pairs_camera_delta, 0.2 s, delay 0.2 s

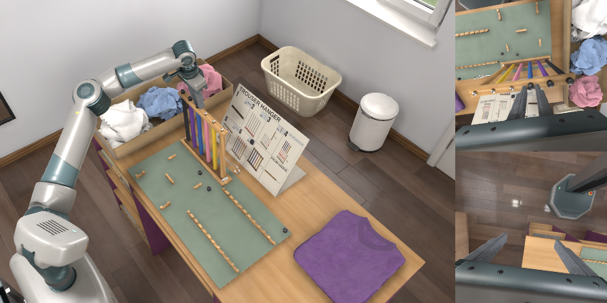R 119 589 976, 0 63 78, -62 -61 49, 128. L -112 -189 1559, 13 54 83, -62 -61 50, 22. Base. Camera 1442, 0 -63 -78

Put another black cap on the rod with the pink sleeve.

R: position x=+0 y=+1 z=+0 | L: position x=+0 y=+1 z=-1 rotation rx=+0.1 ry=+0.0 rz=+0.0 grip=+6 | base forward=+0 left=+0 turn_left=+0.0
